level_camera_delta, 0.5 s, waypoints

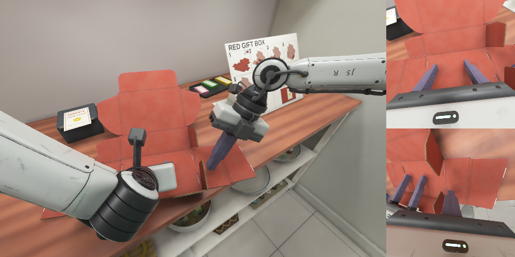R 50 354 271, -40 90 -17, 91 41 2, 0. L -122 373 270, -16 70 70, 97 0 22, 84. Base. Camera 393, 0 64 77, 100 0 0

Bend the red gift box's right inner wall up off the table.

R594498545509514470501 L499511497497499499500 B500500500
